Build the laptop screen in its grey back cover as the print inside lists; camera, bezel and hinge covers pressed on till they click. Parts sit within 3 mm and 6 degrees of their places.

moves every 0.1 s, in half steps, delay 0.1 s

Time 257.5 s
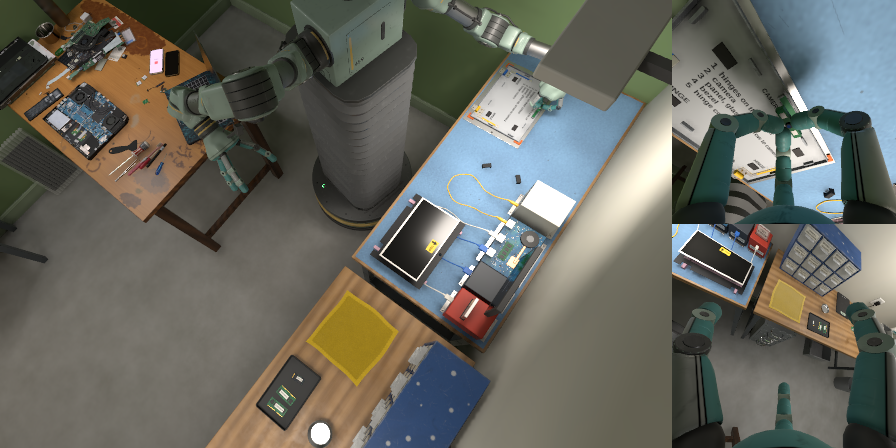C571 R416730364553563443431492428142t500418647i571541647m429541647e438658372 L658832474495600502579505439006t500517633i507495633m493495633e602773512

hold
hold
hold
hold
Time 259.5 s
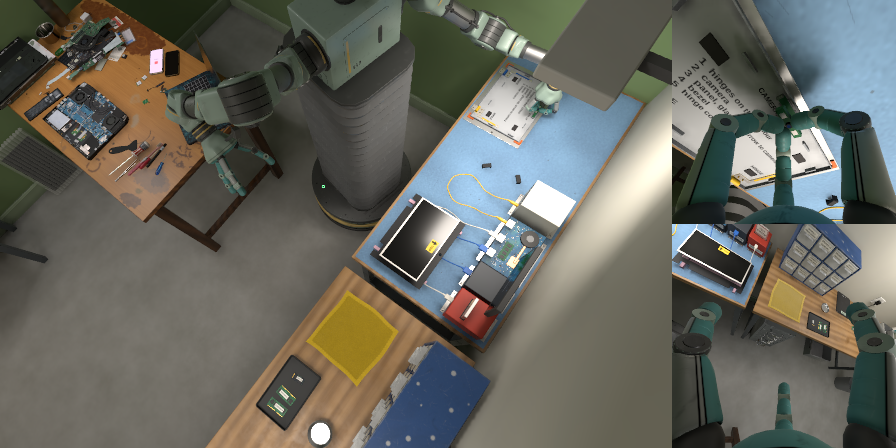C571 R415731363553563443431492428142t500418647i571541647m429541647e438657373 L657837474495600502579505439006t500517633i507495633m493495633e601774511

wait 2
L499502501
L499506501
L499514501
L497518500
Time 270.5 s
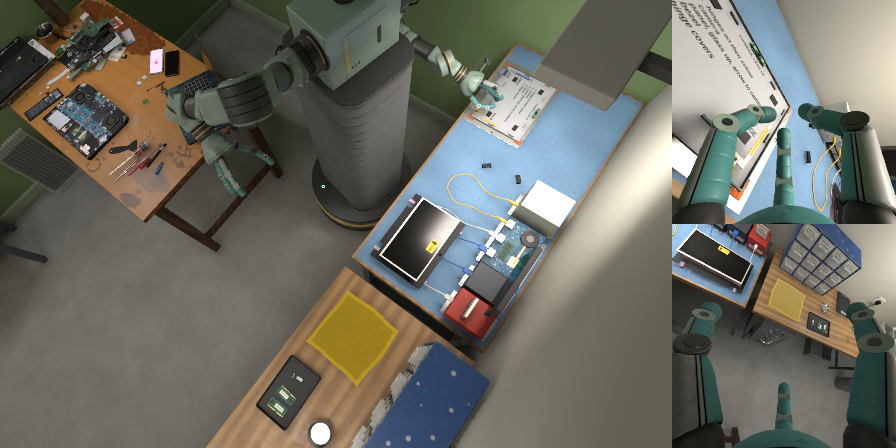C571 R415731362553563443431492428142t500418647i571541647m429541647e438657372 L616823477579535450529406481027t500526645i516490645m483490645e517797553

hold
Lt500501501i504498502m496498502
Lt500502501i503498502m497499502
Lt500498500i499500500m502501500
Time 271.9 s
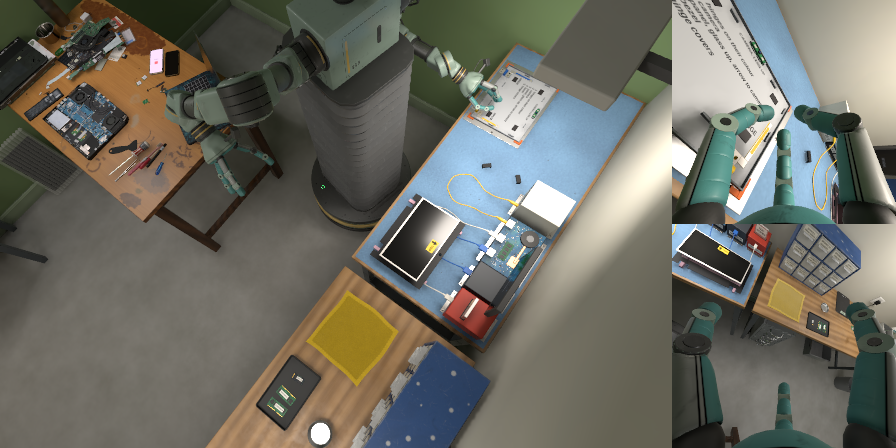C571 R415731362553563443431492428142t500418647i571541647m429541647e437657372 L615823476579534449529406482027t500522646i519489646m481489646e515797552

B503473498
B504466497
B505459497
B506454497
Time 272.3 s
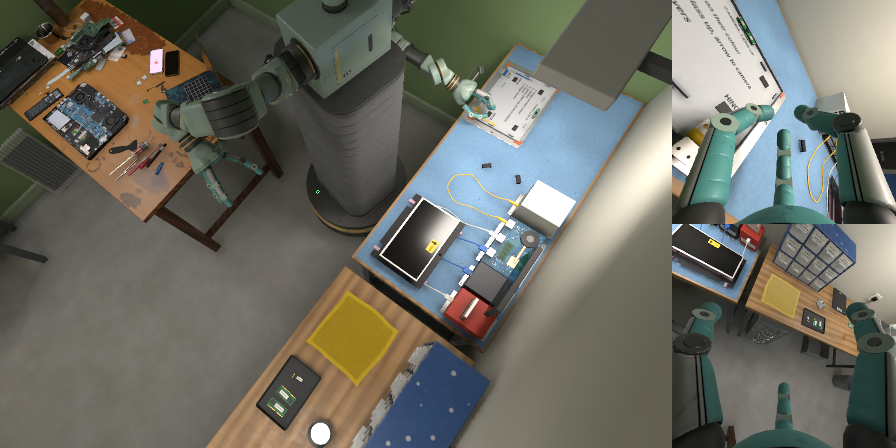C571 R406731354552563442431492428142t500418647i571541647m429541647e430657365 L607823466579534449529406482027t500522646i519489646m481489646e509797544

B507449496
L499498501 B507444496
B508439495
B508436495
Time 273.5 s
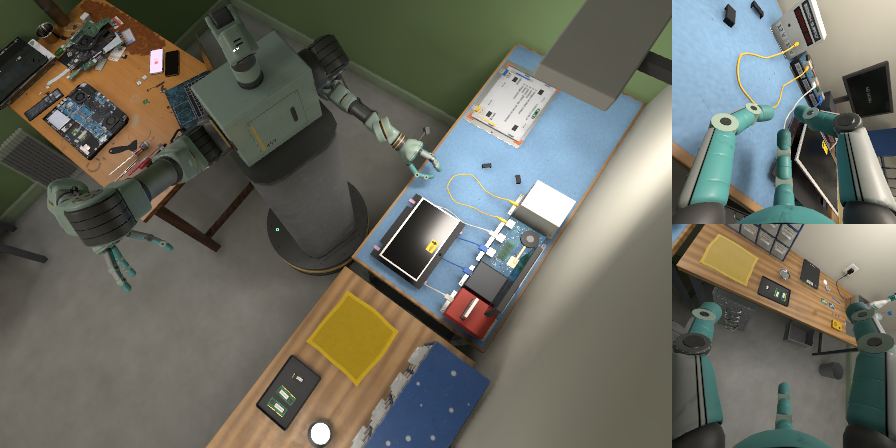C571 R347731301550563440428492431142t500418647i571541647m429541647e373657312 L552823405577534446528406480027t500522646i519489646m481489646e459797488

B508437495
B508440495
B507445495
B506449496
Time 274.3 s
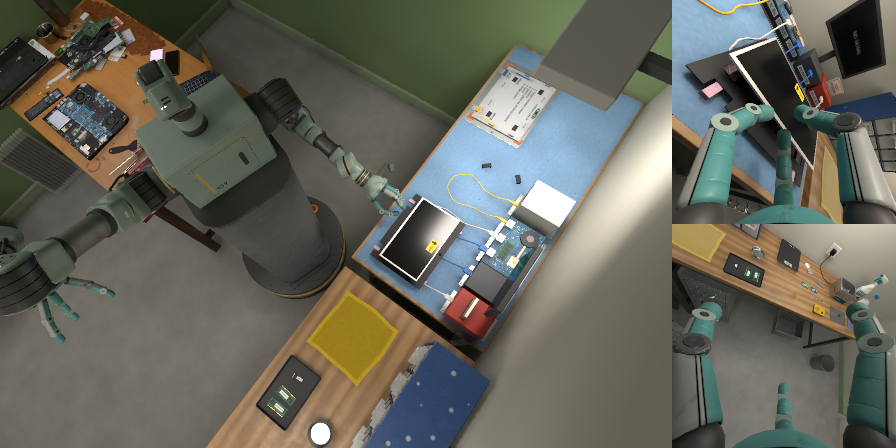C571 R312731273549563439426492433142t500418647i571541647m429541647e338657282 L521823372575534444528406480027t500522646i519489646m481489646e428797456

B502481499
B502488499
hold
hold
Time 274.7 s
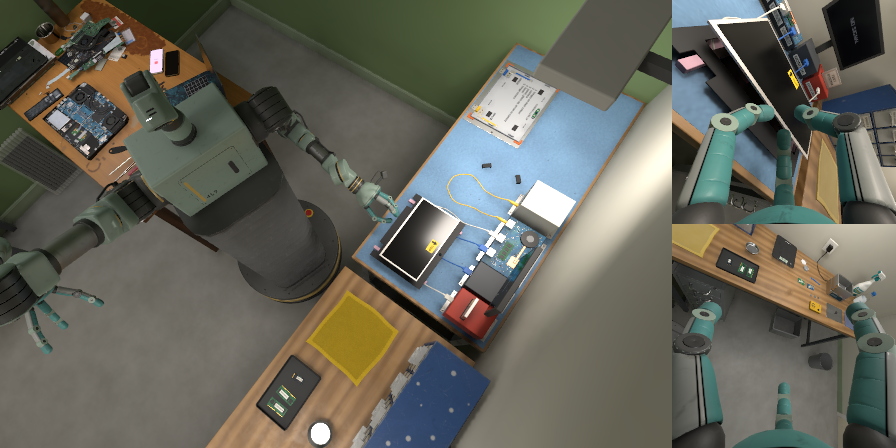C571 R307731268548563439426492433142t500418647i571541647m429541647e331657277 L515823367575534444527406480027t500522646i519489646m481489646e423797450

hold
hold
hold
hold
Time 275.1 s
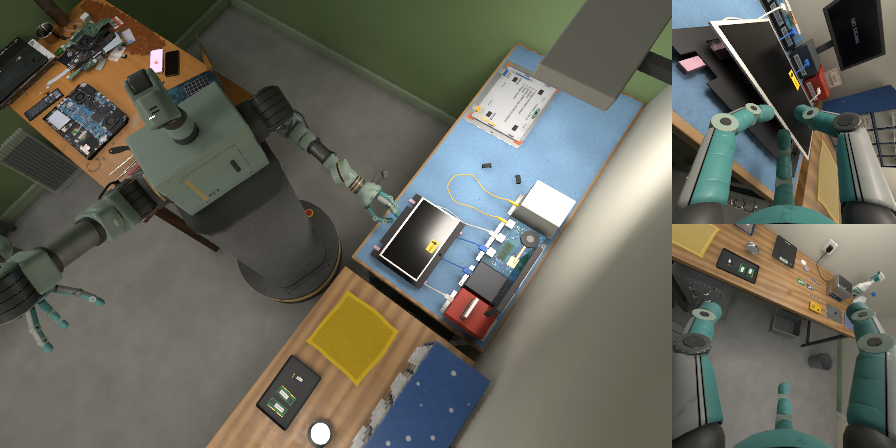C571 R308731269548563439426492433142t500418647i571541647m429541647e331657277 L516823367575534443528406480027t500522646i519489646m481489646e422797450

L501490510
L504482523
L509480549
L512482567500502500500
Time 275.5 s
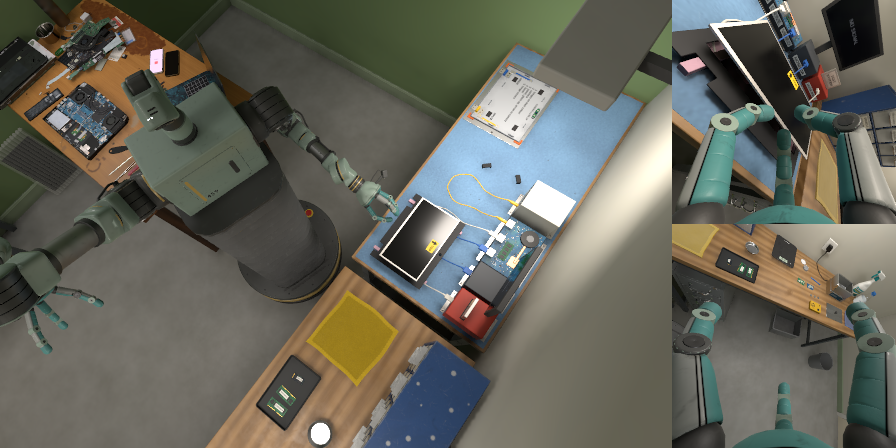C571 R307731268548563439426492433142t500418647i571541647m429541647e331657277 L516822368575534443528406480027t500522646i519489646m481489646e423797451

L512488580
L511496581
L510502571
L508508557
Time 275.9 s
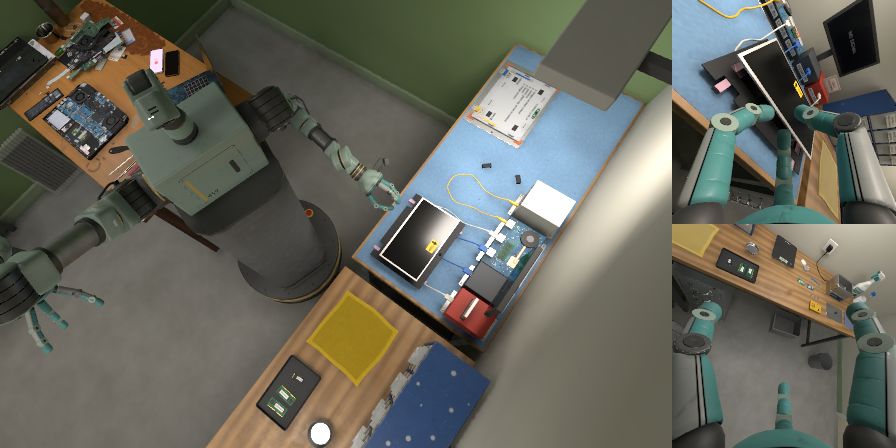C571 R307731269548563439426492433142t500418647i571541647m429541647e331657277 L518821381574534443528406479027t500522646i519489646m481489646e424789463

L506510537
L504510523
L502508511
hold
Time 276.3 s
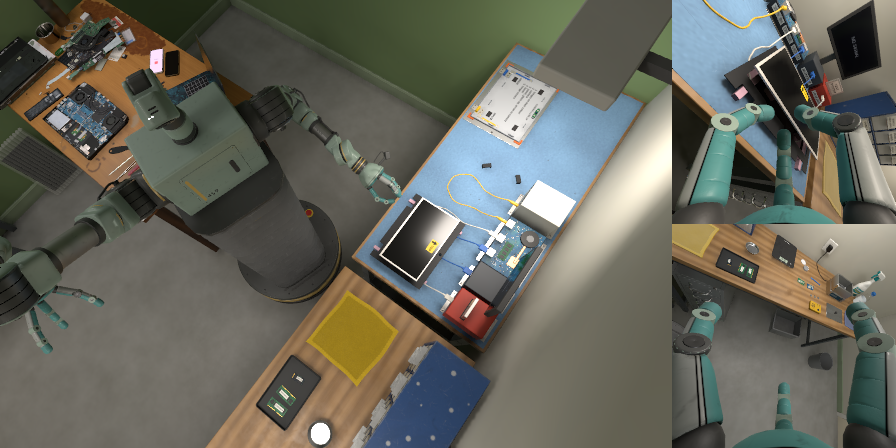C571 R307731268548563439426492433142t500418647i571541647m429541647e331657276 L519822385574534443527406479027t500522646i519489646m481489646e424787465

hold
hold
hold
B503497500
B510487500
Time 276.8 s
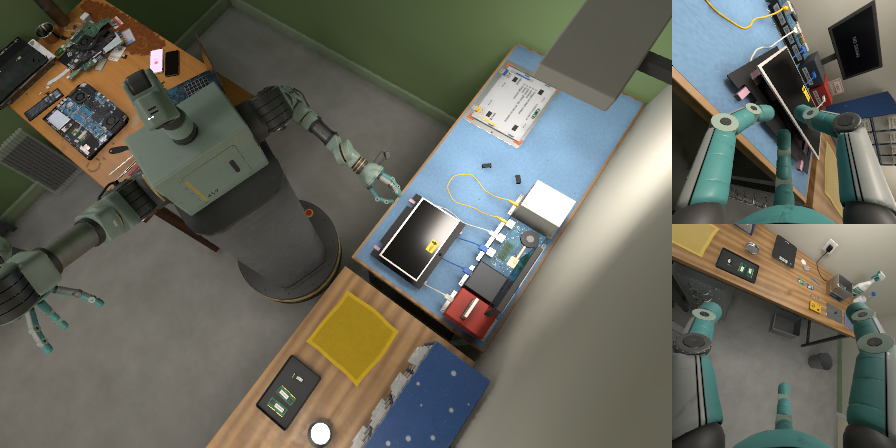C571 R307731268548563439426492433142t500418647i571541647m429541647e331657276 L519823385575534443527406479027t500522646i519489646m481489646e424787465

B520473499
B527463499
B529462499
L496494487501500499500 B524468499
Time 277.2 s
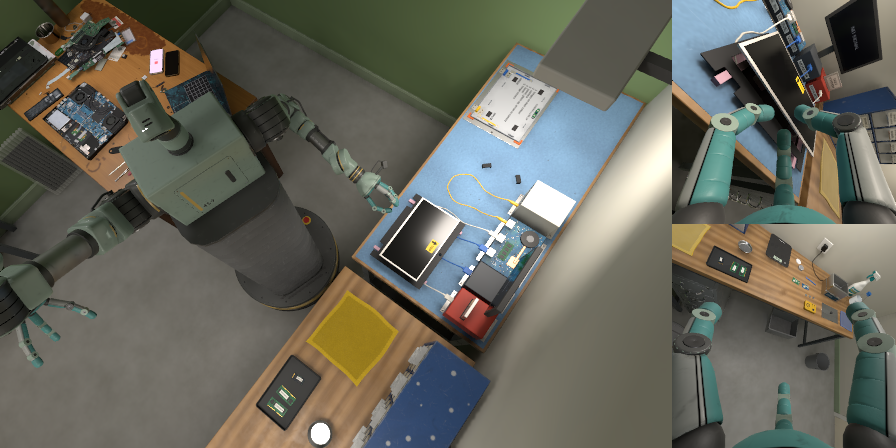C571 R303730257548562438426492434142t500418647i571541647m429541647e327657266 L515823373574534443527406480027t500522646i519489646m481489646e421787455

B515481499
hold
L507504526
hold
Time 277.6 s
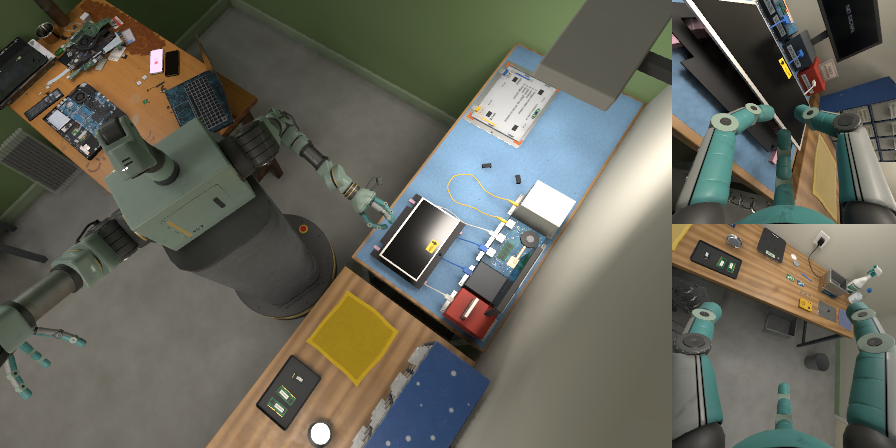C571 R299732246548563439426493434142t500418647i571541647m429541647e324656256 L512822362575534443527406479027t500522646i519489646m481489646e418787444

hold
hold
hold
hold
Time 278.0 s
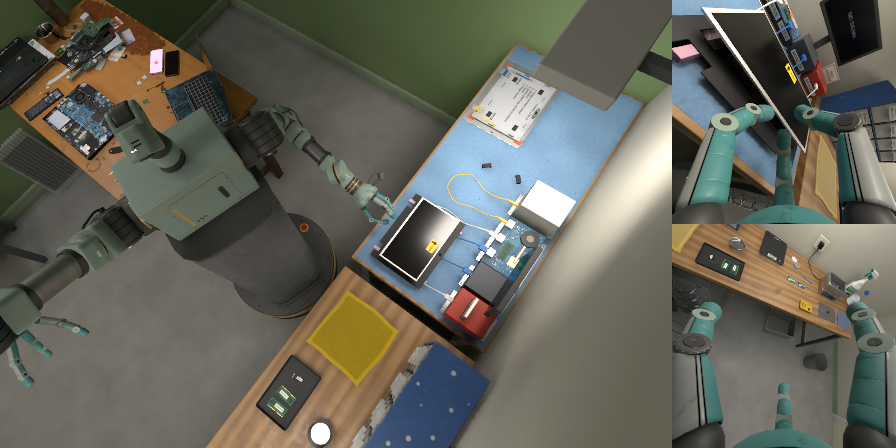C571 R301730249548563439426492434142t500418647i571541647m429541647e324657256 L513823365574534442527406479027t500522646i519489646m481489646e418787445

hold
hold
R504492513
hold
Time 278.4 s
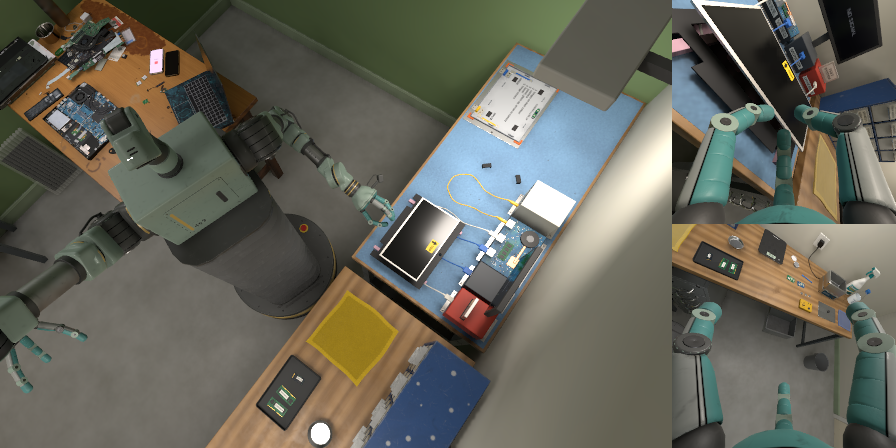C571 R300731248548563439426492434142t500418647i571541647m429541647e324657256 L512823364574534443527406479027t500522646i519489646m481489646e418787444

hold
hold
L500510500
L500526500
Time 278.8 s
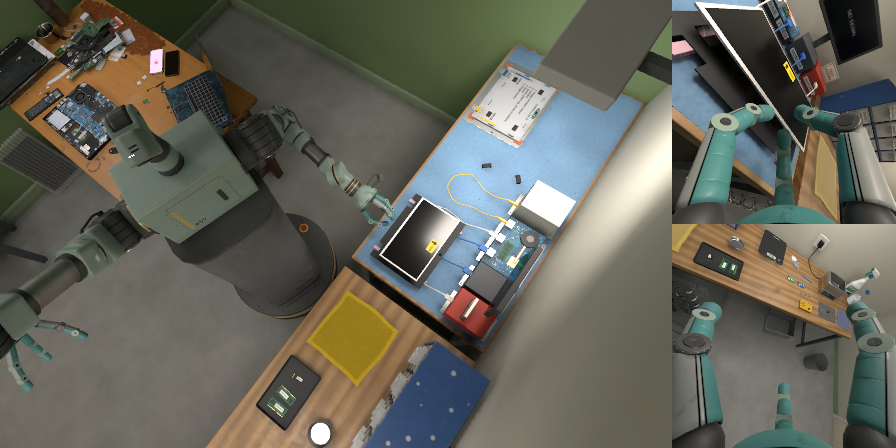C571 R300731248548563439426492434142t500418647i571541647m429541647e324657256 L512823364574534443527406479027t500522646i519489646m481489646e418787445

L504544499
L510554494
L524550482
L534540469
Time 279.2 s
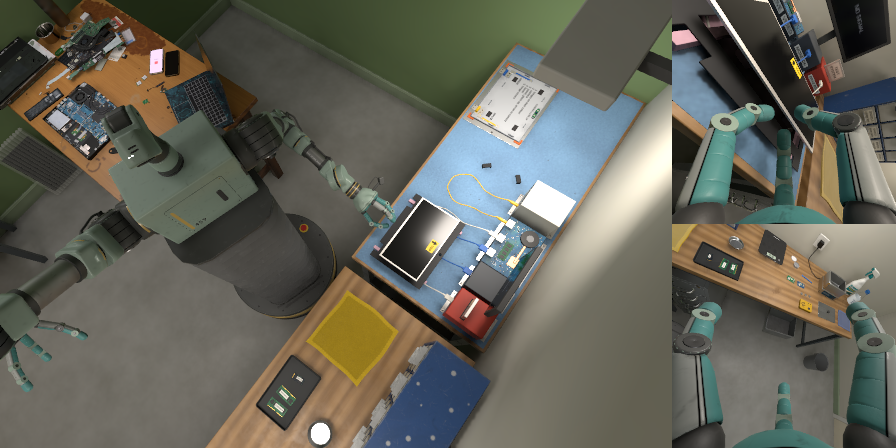C571 R300731248548563439426492434142t500418647i571541647m429541647e324657256 L513829363574534442527406479027t500522646i519489646m481489646e418789442

R500498503 L542524466
L541512468
L534504475
L525500480
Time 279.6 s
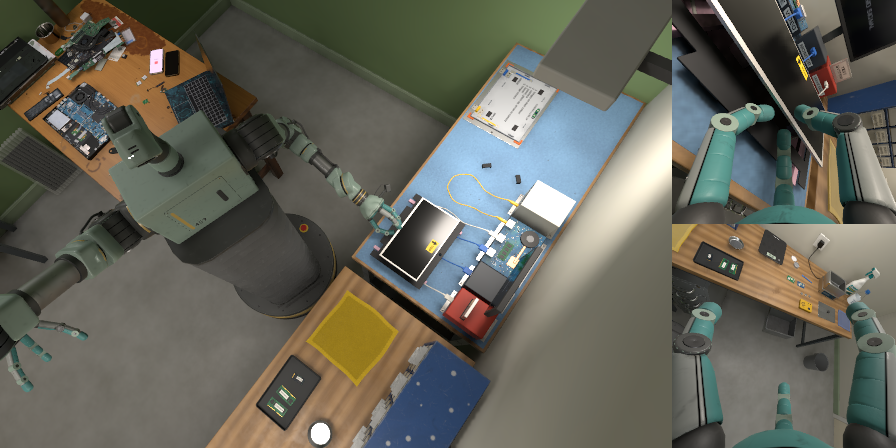C571 R300731248548563439426492434142t500418647i571541647m429541647e324657256 L519833358574534443527406479027t500522646i519489646m481489646e423793437

L516498488
L510498494
L506498497
hold
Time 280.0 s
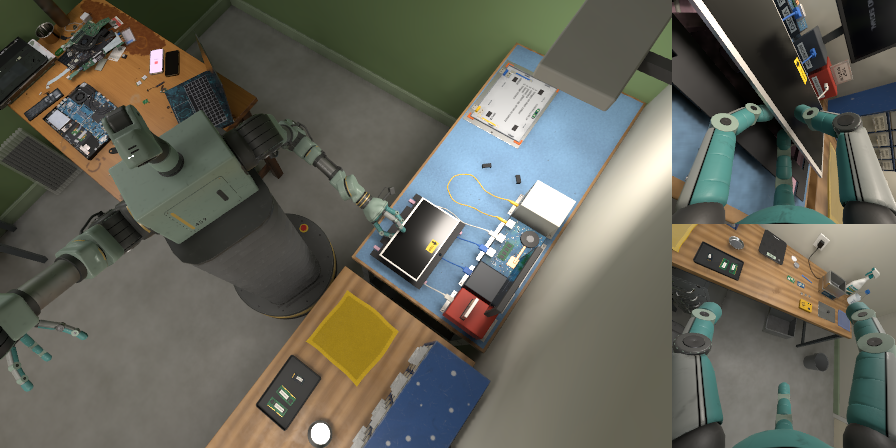C571 R300731248548563439426492434142t500418647i571541647m429541647e324657256 L522833356574534442527406479027t500522646i519489646m481489646e427794435

hold
Lt500496500i497502500m503502500
Lt500495500i496502500m504502500
Lt500495500i496502500m504502500
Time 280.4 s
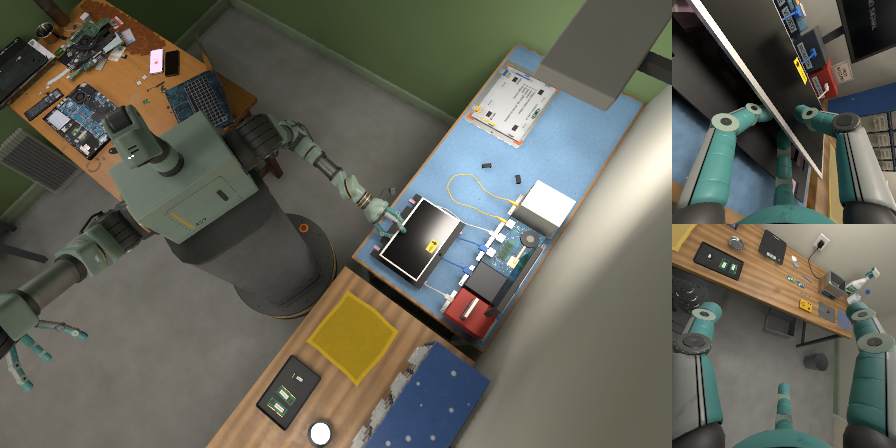C571 R300731248548563439426492434142t500418647i571541647m429541647e324657256 L522833356574534443527406479025t500520647i518490647m482490646e427794435

Lt500495500i496503500m504502500
Lt500495500i496503500m504502500
Lt500495500i496503500m504502500
Lt500495500i495502500m504503500
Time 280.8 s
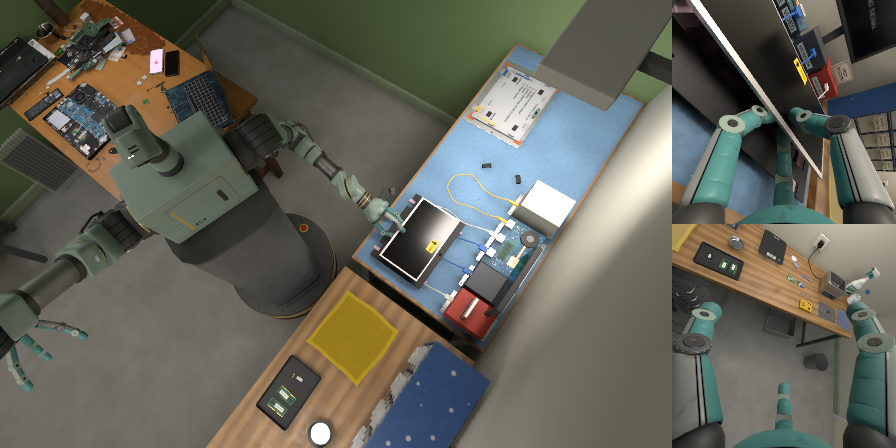C571 R300731248548563439426492434142t500418647i571541647m429541647e324657256 L522833356574534443527406479013t500514647i513493647m487492647e427794435

Lt500495500i495503500m504503500
Lt500501500i495503500m504503500
Lt500501499i494504499m505503499
Li493504499m506504499
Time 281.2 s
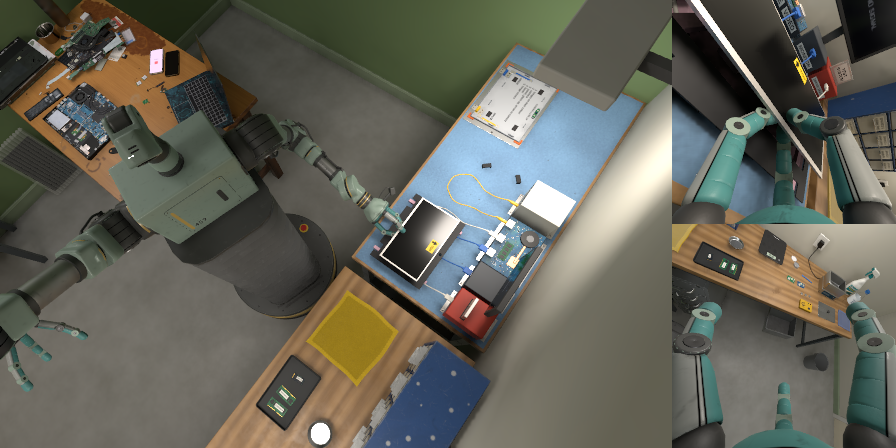C571 R300731248548563439426492434142t500418647i571541647m429541647e324657256 L522833356574534443527406479008t500513647i510494648m490494648e427794435

Lm506504499
Lt500495498i493505496m506504497
Lt500485492i482511486m517510487
Lt500476486i472517475m527516476
Lt500474483i469518470m530517472
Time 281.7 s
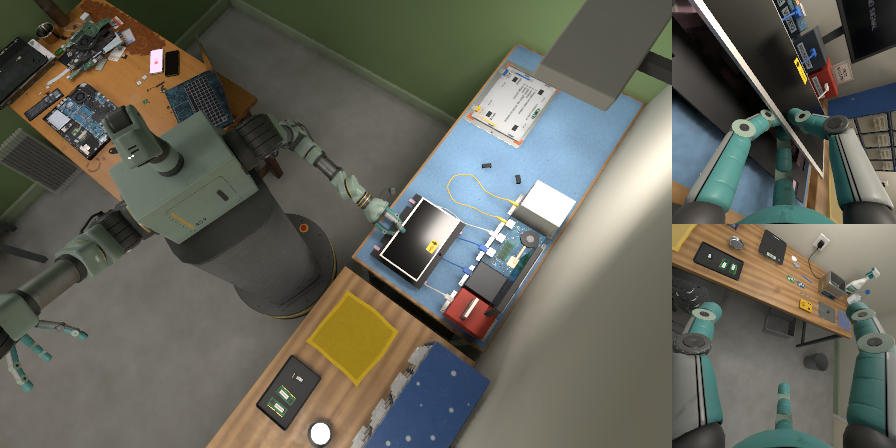C571 R300731248548563439426492434142t500418647i571541647m429541647e324657256 L522833356574534443527406479002t500513646i505496647m494496647e427794435

Lt500475484i470518471m529517473
Li470518472
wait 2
L500494503499500499500
L498490504496500496500
L498482504491500490500
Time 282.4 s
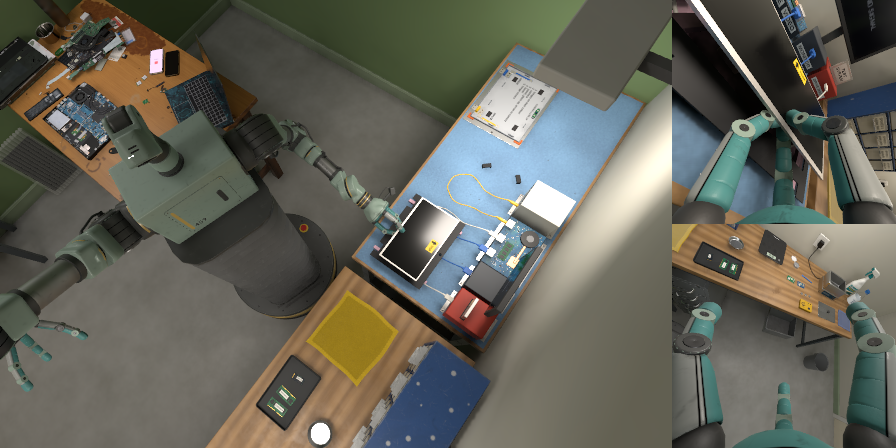C571 R300731248548563439426492434142t500418647i571541647m429541647e324657256 L522833356575534442527406479000t500511645i504496646m494496646e427794435

L496476504487500485500
L494470505486500481500
L494464505484500479500
L493462507483500478500
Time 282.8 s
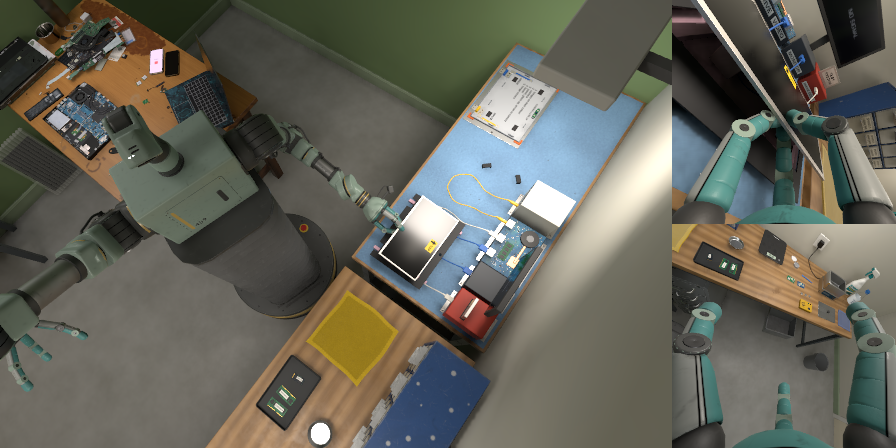C571 R300731248548563439426492434142t500418647i571541647m429541647e324657256 L521829356577525441520403485000t500511645i504497646m495497645e424795433

L494462505482500476500
L494464505483500478500m528516474
L496468504484500479500
L497476505490500485500
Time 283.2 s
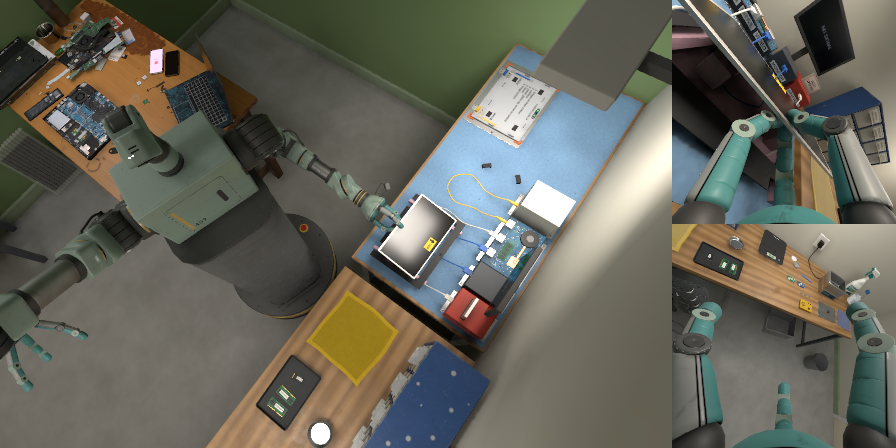C571 R300731248548563439426492434142t500418647i571541647m429541647e324657256 L521824357579511439508401493000t500511646i504497646m494497645e418797430

L498484504491500490500e486508481
Le491506487
hold
hold
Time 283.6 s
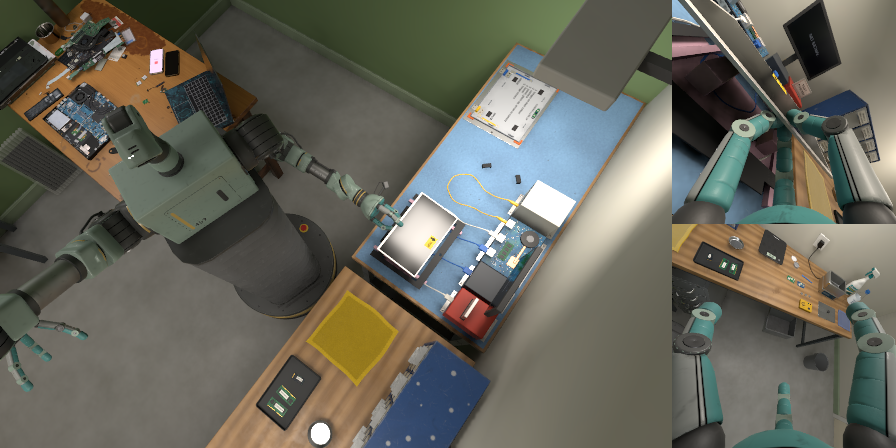C571 R300731248548563439426492434142t500418647i571541647m429541647e324657256 L520822357579504439503400497000t500511646i504497646m494497645e416798427

hold
hold
hold
L501480501
L505460506
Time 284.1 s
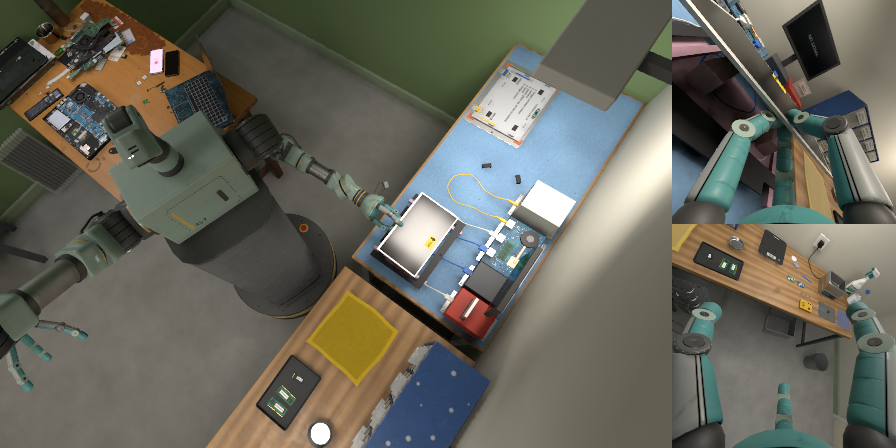C571 R300731248548563439426492434142t500418647i571541647m429541647e324657256 L520821357579504439503400498000t500511646i504497646m494497645e416798427

L519436515501502499500
L537422529503504500500
L563418546507504502500
L586426560508506503500
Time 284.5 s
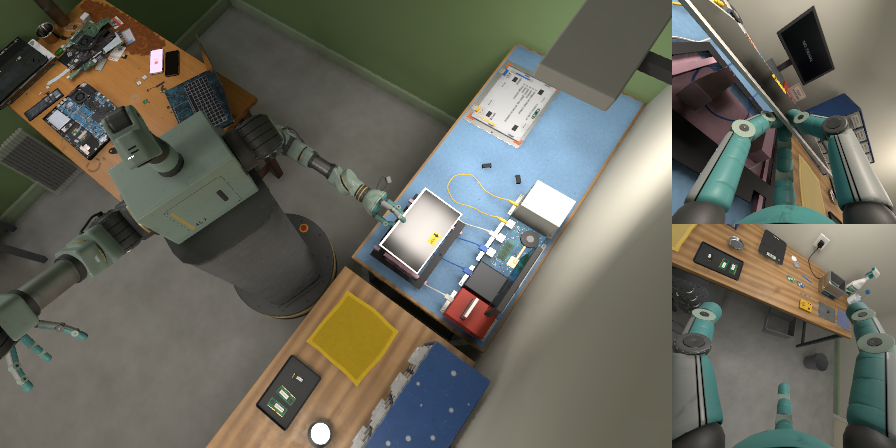C571 R300731248548563439426492434142t500418647i571541647m429541647e324657256 L523813359578504438503400497000t500511646i504497646m494497645e418796432

L605444573511506503500
L613462579511508503500
L619486582511508503500
L616504582511508503500
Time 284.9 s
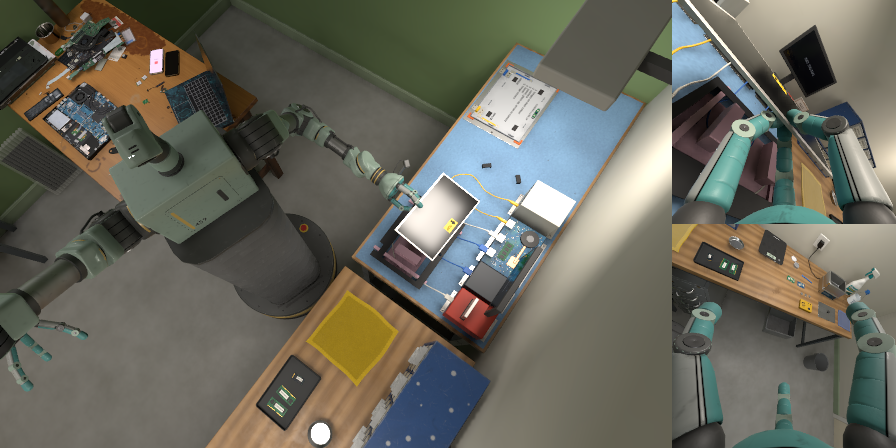C571 R300731248548563439426492434142t500418647i571541647m429541647e324657256 L538805369576510436505401491000t500511646i504497646m494497645e435786445

L605524573510508505500
L587538562508506503500
L561544545507504502500
L538544531504502502500
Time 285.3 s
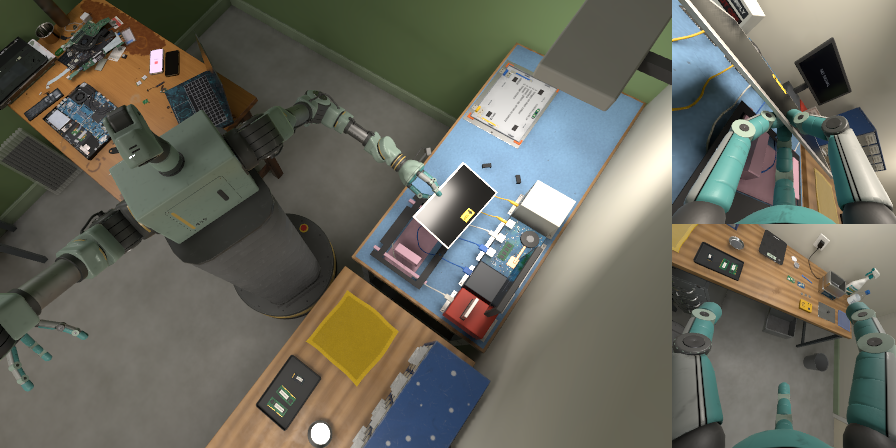C571 R301731248548563439426492434142t500418647i571541647m429541647e324657256 L554809380573515433507401486000t500511646i504497646m494497645e451777451

L520536517
L508524509
L501512504
L499504501
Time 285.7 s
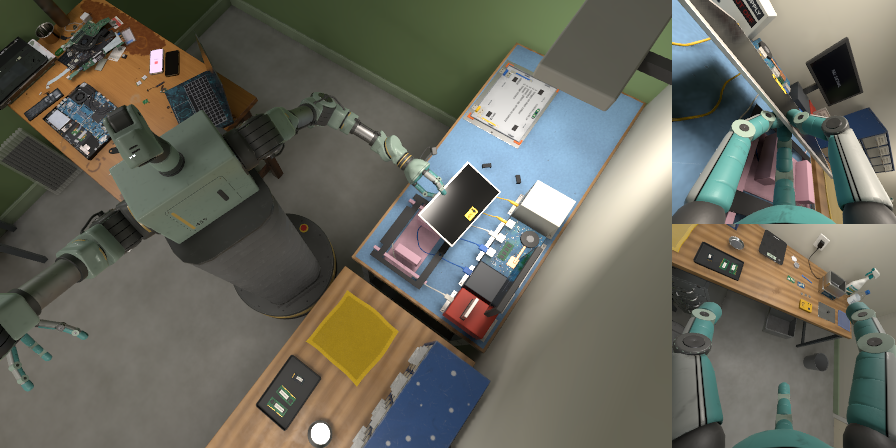C571 R301731248548563439426492434142t500418647i571541647m429541647e324657256 L558815383572517433508402484000t500511646i504497646m494497645e456777448

hold
hold
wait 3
L496494501
hold
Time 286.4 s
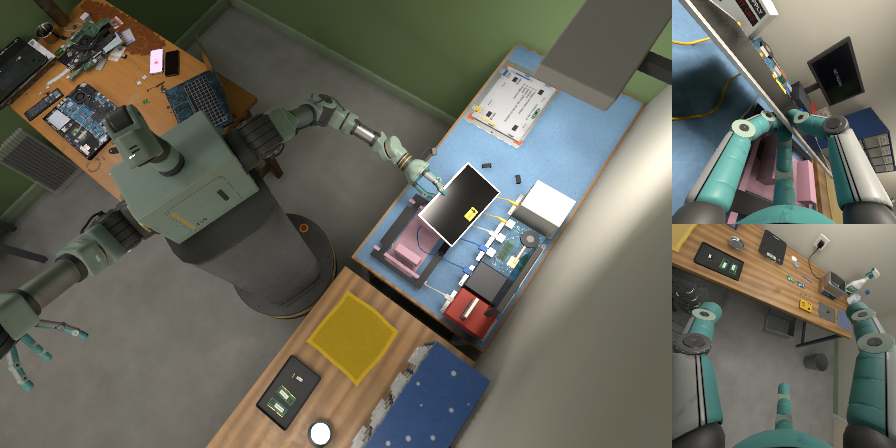C571 R301731248548563439426492434142t500418647i571541647m429541647e324657256 L558816383572517433508402484000t500511646i504497646m494497645e456778448

hold
hold
L497496500
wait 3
B499504500
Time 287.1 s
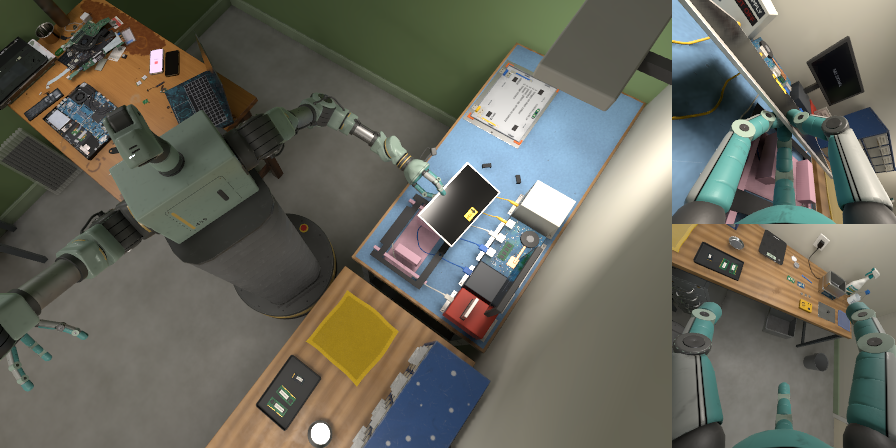C571 R301731248548563439426492434142t500418647i571541647m429541647e324657256 L557816383572517433508402484000t500511646i504497646m494497645e456778448

B496511501
B493520502
B491528503
B488537503
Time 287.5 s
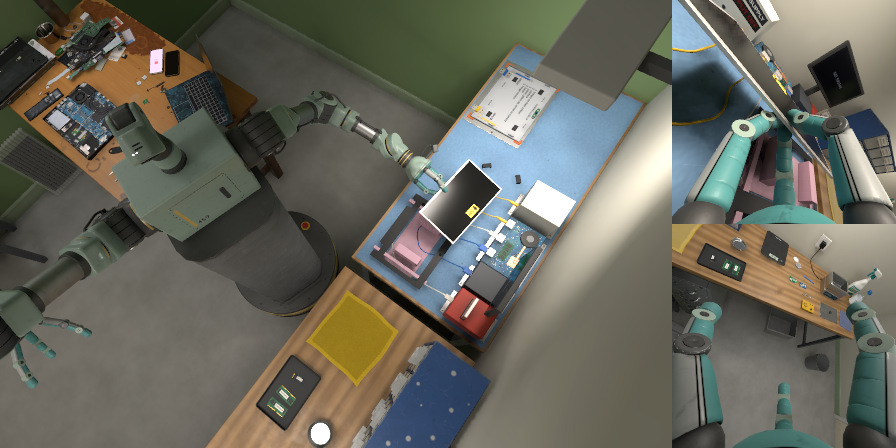C571 R304731253549563439426493433142t500418647i571541647m429541647e328657262 L561815388573517433508402484000t500511646i504497646m494497645e459778454

B486544504
B483550505
B482556506
B479561506
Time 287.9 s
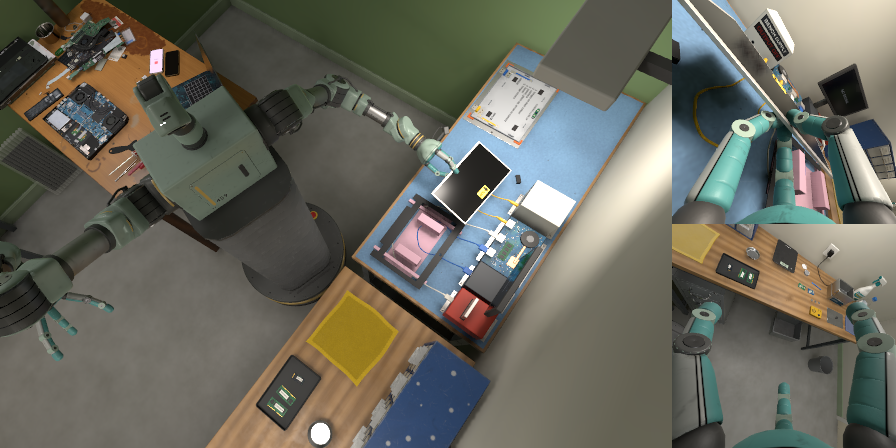C571 R317731267549563439427492432142t500418647i571541647m429541647e338657273 L571816405573517434508402484000t500511646i504497646m494497645e467778466

B478565506
B477567506
B477570506
B477571507
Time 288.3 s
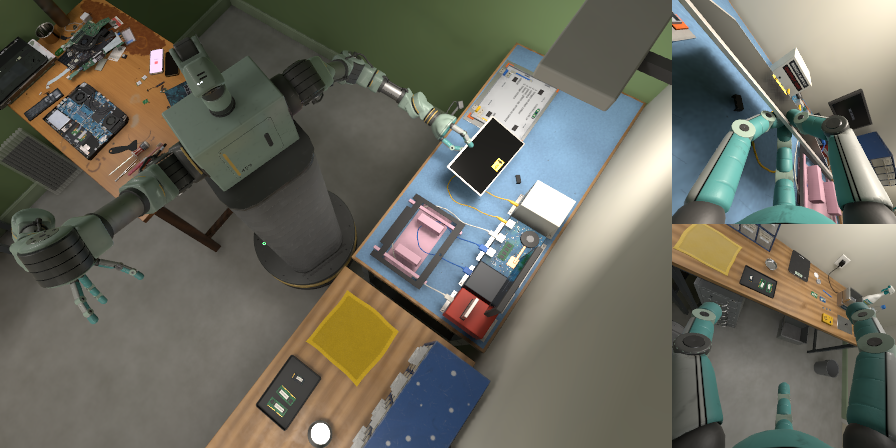C571 R334731288550563440428492431142t500418647i571541647m429541647e355657294 L587816431574517435509402484000t500511646i504497646m494497645e481778490

B476571507
B477570507
B477568506
B479565506
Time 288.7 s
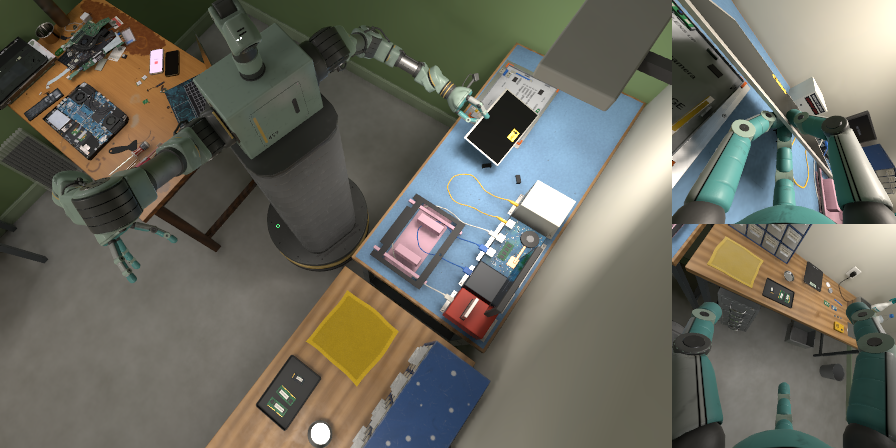C571 R356731315551563441429492430142t500418647i571541647m429541647e379657323 L606816462576517437509402485000t500511646i504497646m494497645e500778522

B480560506
B482555505
B483549505
B486543504
